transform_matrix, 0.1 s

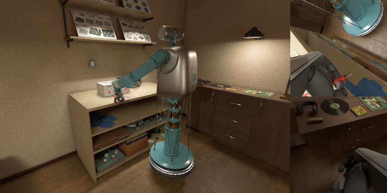R 151 -678 1027, 59 -17 -79, -78 -37 -50, 13, tips 17 27 107, 18 67 108, 6 44 75. L 461 299 810, 52 16 -84, 35 86 38, 0, tips 18 -35 106, 19 -56 108, 7 -44 64. Base. Camera -448 1258 1276, 51 -81 -29, -85 -53 1
right matrix: 0.205 -0.784 0.586 0.151 -0.913 -0.368 -0.173 -0.678 0.351 -0.500 -0.792 1.027; gripper: 0.013; thumb: 0.017 0.027 0.107; index: 0.018 0.067 0.108; middle: 0.006 0.044 0.075
left matrix: -0.779 0.354 0.518 0.461 0.493 0.856 0.156 0.299 -0.388 0.377 -0.841 0.810; gripper: 0.000; thumb: 0.018 -0.035 0.106; index: 0.019 -0.056 0.108; middle: 0.007 -0.044 0.064
base: 0.000 0.000 0.000

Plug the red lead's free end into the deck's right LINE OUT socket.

right matrix: 0.206 -0.784 0.585 0.151 -0.913 -0.370 -0.174 -0.678 0.353 -0.498 -0.792 1.027; thumb: 0.017 0.028 0.107; index: 0.018 0.066 0.108
left matrix: -0.757 0.380 0.531 0.465 0.526 0.837 0.152 0.295 -0.387 0.395 -0.834 0.837; thumb: 0.020 -0.049 0.098; index: 0.022 -0.042 0.099; middle: 0.007 -0.045 0.062
